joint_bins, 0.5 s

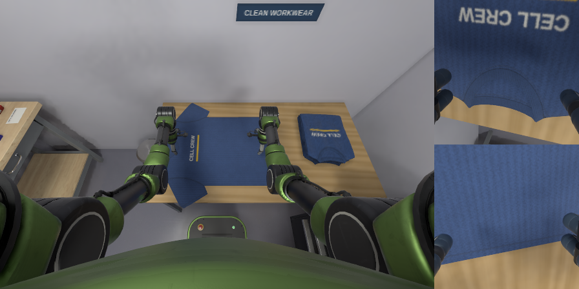R joints 2 23 61 -1 -113 -3, 578 -241 122, 20 0 -98, 98 1 20, 111, tips 0 -65 146, 12 64 147, -12 64 147. L joints 2 23 61 -1 -113 -2, 577 238 122, 19 0 -98, -98 0 -19, 110, tips 0 64 146, 12 -63 147, -12 -63 147. Torso joints 816. Base. Head 0 62. Camera 101 0 1003, 47 0 -89, 0 -100 0

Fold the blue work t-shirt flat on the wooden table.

143 106 147 122 136 112 189 128 134 129 128 122 128 128 122 128 139 104 150 123 135 117 183 128 122 128 128 136 128 128 136 128 128 128 128 128 128 128
